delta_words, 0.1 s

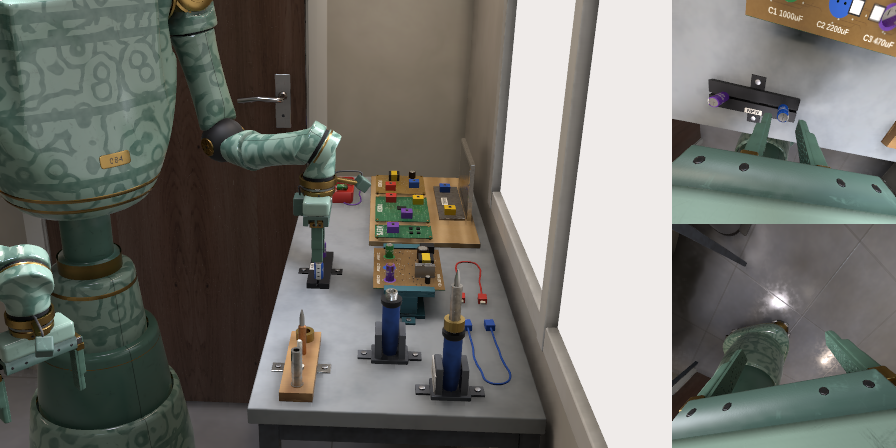R -450 703 1012, 0 100 0, -70 0 -71, 110. L -32 611 1361, 0 100 1, -5 1 -100, 35. Base. Camera 1501, 0 38 93, 100 0 0

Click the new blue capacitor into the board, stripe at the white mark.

R right 0 L down 9 away 1 B500500500
